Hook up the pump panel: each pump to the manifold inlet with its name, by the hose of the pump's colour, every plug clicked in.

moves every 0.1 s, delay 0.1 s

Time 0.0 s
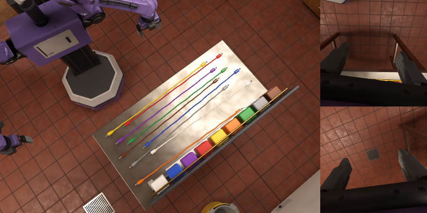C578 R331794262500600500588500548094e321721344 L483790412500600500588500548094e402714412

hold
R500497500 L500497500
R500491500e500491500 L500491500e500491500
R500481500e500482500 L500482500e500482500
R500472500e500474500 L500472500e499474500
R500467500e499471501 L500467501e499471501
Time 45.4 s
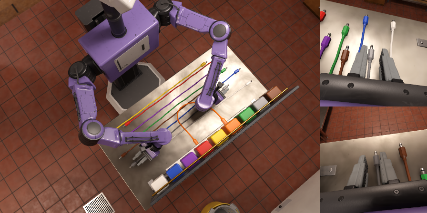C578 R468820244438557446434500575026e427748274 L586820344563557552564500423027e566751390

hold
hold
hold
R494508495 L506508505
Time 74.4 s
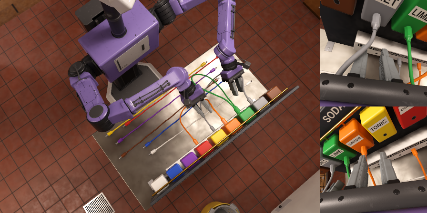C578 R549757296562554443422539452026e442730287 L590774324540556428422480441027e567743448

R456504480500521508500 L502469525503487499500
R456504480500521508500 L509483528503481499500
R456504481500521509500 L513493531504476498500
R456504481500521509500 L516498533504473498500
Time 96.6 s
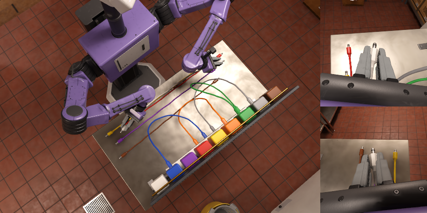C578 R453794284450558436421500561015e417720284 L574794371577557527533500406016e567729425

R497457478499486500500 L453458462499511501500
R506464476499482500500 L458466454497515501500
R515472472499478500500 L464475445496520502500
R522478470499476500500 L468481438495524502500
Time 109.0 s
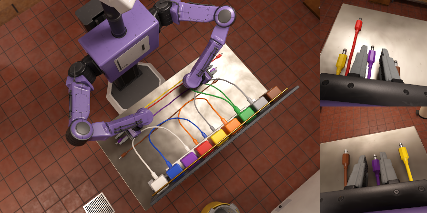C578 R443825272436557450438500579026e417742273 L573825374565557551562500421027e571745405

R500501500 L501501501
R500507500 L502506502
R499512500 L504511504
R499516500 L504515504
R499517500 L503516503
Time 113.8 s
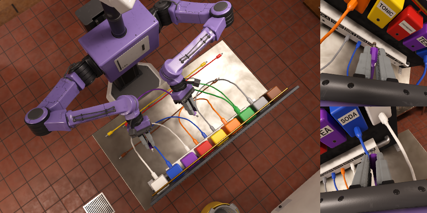C578 R490764261544558432411517457015e383730282 L534760296546556431439464430016e564732398

R525530489500485497500 L485496463494513502500
R520551487 L485504464
R515567485 L481512460
R513575485 L478517454
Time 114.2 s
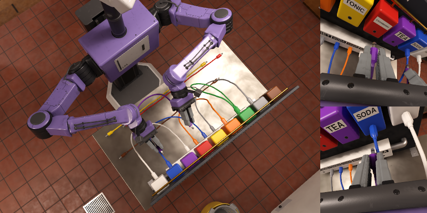C578 R499769258558556441422519441015e383736280 L530758284532552421429458443016e564737393

R511579485 L475521449500501500500
R511581485 L476522449
R512574483 L483520453
R513562483 L491517461
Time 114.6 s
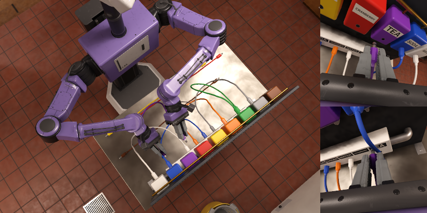C578 R503792253559556442422519440015e389742275 L522763269531552420428458444016e556739380

R511544486 L498512473
R510527489 L502508485
R506514493 L503504493
hold
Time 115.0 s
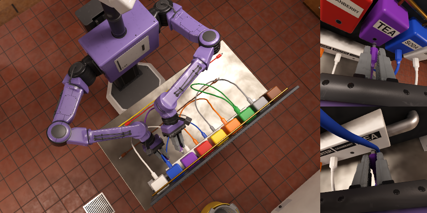C578 R506808248559556442422520440015e395748272 L520767259531552420428458445016e551742372

hold
hold
hold
hold
R501500499 L501500499
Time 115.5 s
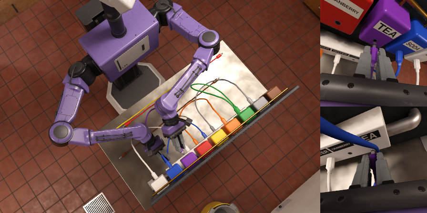C578 R507809247559556442422520440015e397748272 L521768258531552420428458445016e551743372

R503500497500499500500 L502500497499501500500
R505500494 L504500494
R507500491 L506500492
R508500490 L507500490
R508500490 L508500490
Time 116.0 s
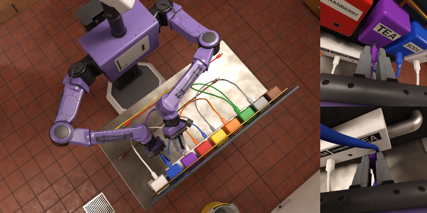C578 R508809246560556442423520439015e397748272 L522768257530551420428457446016e551743371

R506500492 L506500492
hold
R505501494500500499500
hold
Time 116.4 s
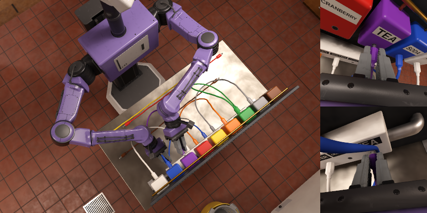C578 R509809245559557443423519439015e399748272 L523768256530552420428457445016e550744371

hold
hold
R507502490 L508501491
R511503484499500499500 L513503486
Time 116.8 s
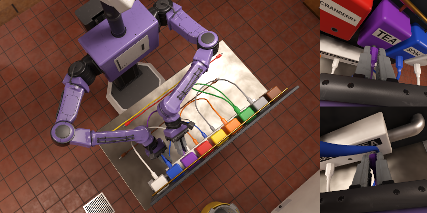C578 R509809244559556443423520439015e399748272 L523768255530552420428457445016e550744370

R514504481 L516504482498500499500
R515505478 L518505480
R515505478 L518505480
R515505479 L517505481498498499500
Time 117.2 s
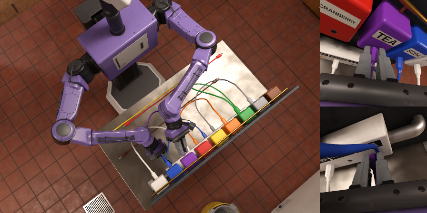C578 R510809244559557443423520440015e401749272 L524768254529552420428457446016e550746370

L516505483
hold
hold
R515506480497501497500
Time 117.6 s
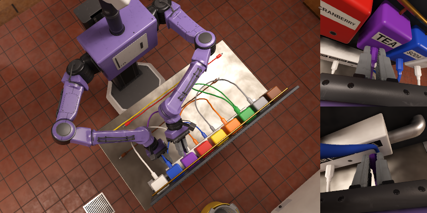C578 R510809243559557443423520440015e401749272 L524768254530552420428457446016e549746369

R515506480496503497500
R515506480496503497500
hold
hold
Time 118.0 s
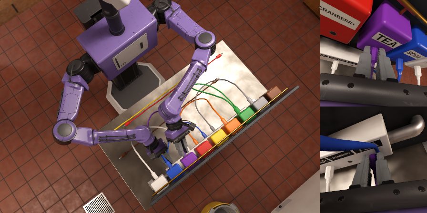C578 R510809243558555440421520441015e402749271 L524768254530552420428457445016e549746369

R514505480
R514505479 L515505484
hold
R514505479498500498500
R514505479497500497500
R514506479496501497500
R514506479496501497500
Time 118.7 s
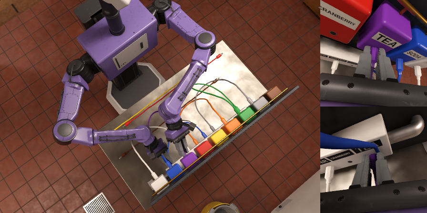C578 R510809243559554440421520441015e402750271 L524768254530552420428457445016e549746369

hold
hold
hold
hold
R514505478499500499500
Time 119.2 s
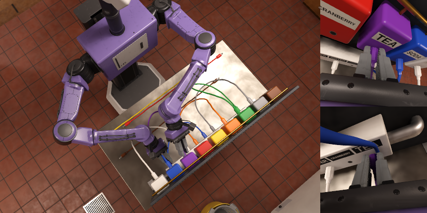C578 R510809243559552439421520441015e402750271 L524768254530552420428457445016e549746369

R515505477500500500500
hold
R514505477500500500500
hold
hold
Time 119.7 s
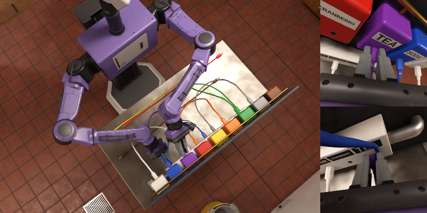C578 R510809243559553439421520442015e402750271 L524768254530552420428457445016e549746369

hold
hold
R505503489499500500500 L506502494499500500500
R498501500500500500500 L498500503
R496500502 L497500505
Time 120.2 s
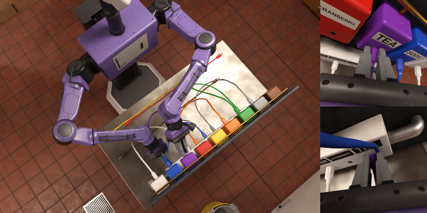C578 R510809243559553439422520441015e402750271 L524768254530552420428457446016e549746369

L497500505500500500500
hold
R498500502
hold
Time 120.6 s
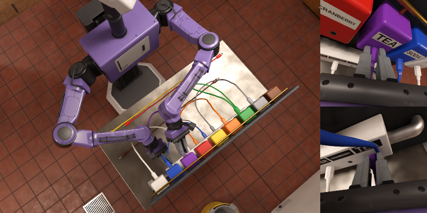C578 R510809243559553439422520441015e400749271 L524768254530551419428457446016e551744370

R497500501 L497500504
R498500501 L497500505
R502501495 L497500505
R506501489
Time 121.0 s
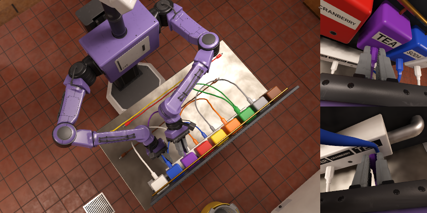C578 R510809243559553439422520441015e399749271 L524768254530551419428457446016e550744371

R509502486500500500500
R510502483
R510503483
R510503483 L497500504
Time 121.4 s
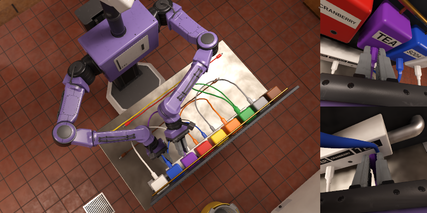C578 R510809243559554440422521441015e400749272 L524768254531550419428457446016e550745370

hold
hold
hold
R510502484497502499500 L498500503
R510502485496503498500
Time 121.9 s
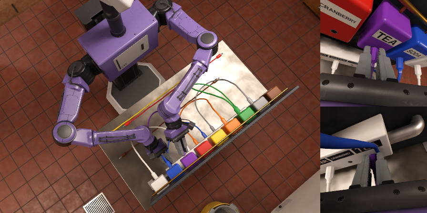C578 R510809243559554440422521441015e401749271 L524768254531551419428457446016e550745370

R510502485496503498500
hold
R509502484497502498500 L498500502
hold
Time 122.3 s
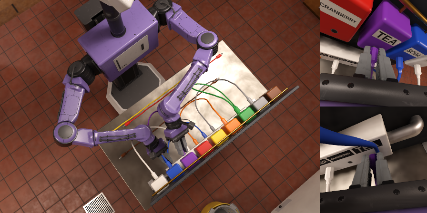C578 R510809243558553438421520442015e401749271 L524768255531551419428458446016e550745371

L499500501
hold
hold
R510501484499500499500
